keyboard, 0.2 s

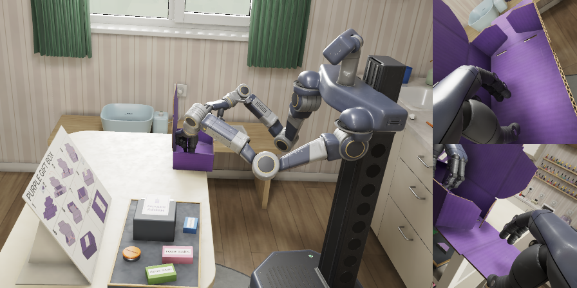R 24 867 2026, -36 83 -42, -74 -53 -42, 56, tips 15 12 124, 24 82 125, 6 82 126, -9 40 66, -21 39 60. L -41 869 1738, 0 100 0, 29 0 -96, 41, tips 16 -22 124, 23 -76 126, 7 -79 126, -10 -40 66, -22 -39 59. Base. Camera 1747, 3 43 90, 100 -7 0

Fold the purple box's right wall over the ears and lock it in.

R> d21 f6 w20 k2 q2 j7 x1 L> d3 r34 w14 e2 z9 thumb -1 2 0 index 1 -2 0 middle -1 0 -1
